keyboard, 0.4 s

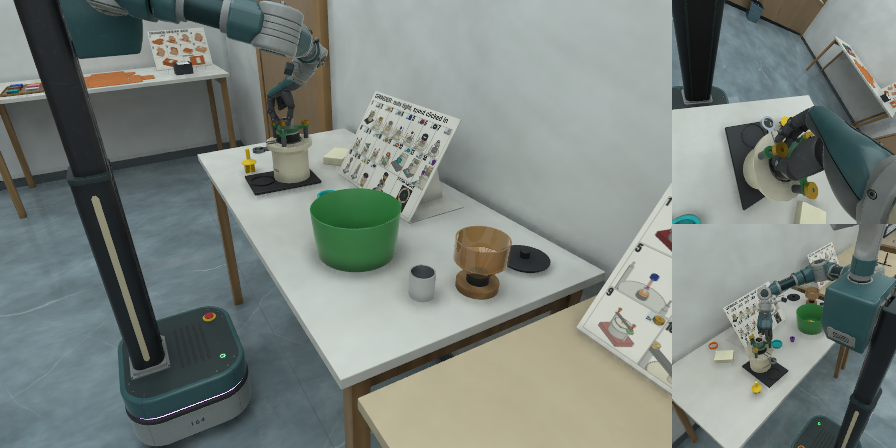R -178 373 1352, -1 100 -1, -92 0 40, 18, tips 15 28 124, 24 61 125, 6 61 126, -10 43 56, -22 42 51. Base. Camera 1333, -2 48 88, 100 4 0

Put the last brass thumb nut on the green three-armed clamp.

> a2 f5 s1 i5 l1 x15
